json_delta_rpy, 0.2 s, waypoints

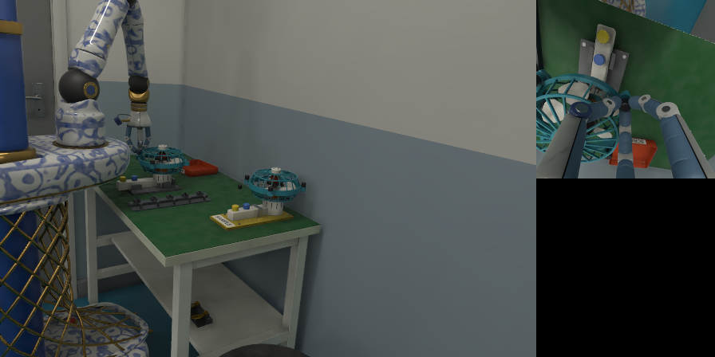R 354 94 139, 0 0 -100, 55 83 0, 11, tips 0 -15 146, 12 6 146, -11 6 146. Base. Camera -678 -1179 509, 81 53 -27, 57 -82 9

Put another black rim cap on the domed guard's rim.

{"arm": {"position": {"x": 0.0, "y": 0.1, "z": -5.2}, "grip": 0.00, "thumb": {"thumb_x": 0.0, "thumb_y": 6.3, "thumb_z": -3.0}, "index": {"index_x": -6.3, "index_y": -5.9, "index_z": -4.1}, "middle": {"middle_x": 4.3, "middle_y": -3.0, "middle_z": -2.2}}, "base": {"forward": -0.1, "left": 0.1, "turn_left": 0.0}}
